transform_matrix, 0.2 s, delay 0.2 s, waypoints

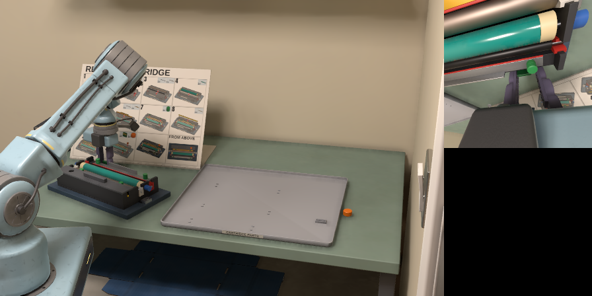R 176 581 832, 0 0 -100, -78 63 0, 27. Base. Camera 447 -1078 1529, 3 93 -37, 100 -4 -2
matrix: -0.627 -0.779 -0.004 0.176 -0.779 0.627 -0.001 0.581 0.003 0.002 -1.000 0.832; gripper: 0.027
base: 0.000 0.000 0.000

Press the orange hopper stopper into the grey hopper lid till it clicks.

matrix: -0.627 -0.779 -0.004 0.176 -0.779 0.627 -0.001 0.581 0.003 0.002 -1.000 0.837; gripper: 0.024
